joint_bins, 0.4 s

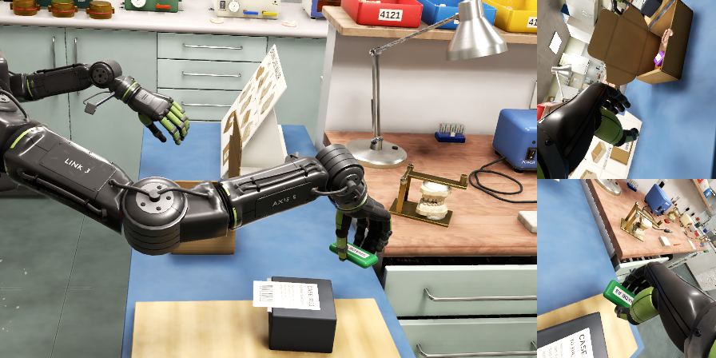R joints 66 50 -49 57 80 -65 -25, 626 -423 151, 1 0 -100, 92 38 1, 36, tips 16 21 124, 21 73 125, 4 72 125, -13 71 122, -28 68 110. L joints 21 53 -22 115 66 -48 -39, 507 217 127, 52 -3 -86, -39 88 -27, 42, tips 15 -18 124, 21 -75 125, 4 -75 125, -13 -76 121, -28 -78 109. Torso joints 440. Base. Camera -29 -1270 778, 44 79 -43, 89 -45 8

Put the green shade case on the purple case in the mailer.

93 168 129 235 112 139 206 56 128 128 128 128 128 128 128 128 128 128 128 128 128 128 128 128 128 128 127 128 128 128 112 128 128 128 128 128 128 128 128 128 128 128 128 128 128 128 128 128 128 128
